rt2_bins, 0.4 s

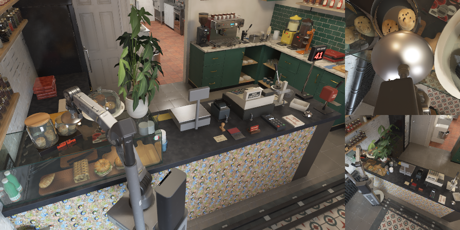R 557 9 480, 38 1 -93, 2 -100 0, 0. Base. Camera -559 590 1256, 46 -69 -57, -83 -55 0

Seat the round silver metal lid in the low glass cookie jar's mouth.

0 189 129 122 127 128 128 255 128 128 128
